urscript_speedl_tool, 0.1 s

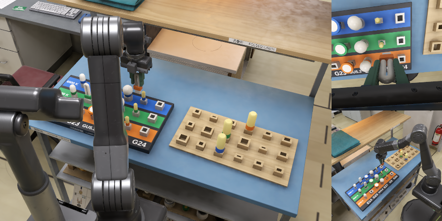R -103 914 1066, 0 100 0, 92 0 -39, 25. Base. Camera 1997, 1 71 70, 100 -1 0

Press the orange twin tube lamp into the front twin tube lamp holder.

speedl(in_tool([-0.084, -0.263, -0.001, 0.00, 0.00, 0.00]), a=5)
rq_move(254)
set_base([0.000, 0.000, 0.00])
